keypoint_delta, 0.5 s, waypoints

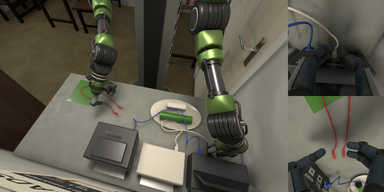R -189 572 360, 0 100 0, 55 0 84, 46, tips 0 -32 130, 12 31 131, -12 31 131. L 292 589 110, -2 100 -9, 98 0 -20, 6, tips 0 10 145, 12 -11 146, -12 -15 147. Base. Camera 635, 0 83 55, 100 0 0

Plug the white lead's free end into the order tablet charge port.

R500500500t500500500i500500500m500500500 L503500490488501502501500502t500481490i500515493m500516493 B500500500
